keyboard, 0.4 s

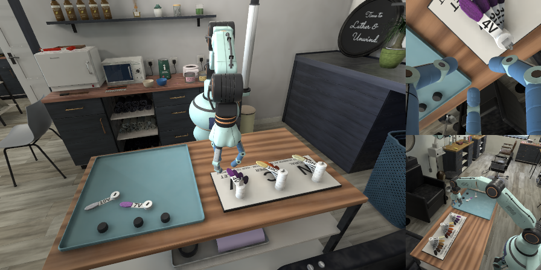R 55 414 481, 0 100 -1, 48 0 -88, 44, tips 0 -30 146, 26 15 146, -26 15 146. Base. Camera 567, -2 53 85, 100 3 0

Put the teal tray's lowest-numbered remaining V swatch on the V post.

B -3 -57 0.0
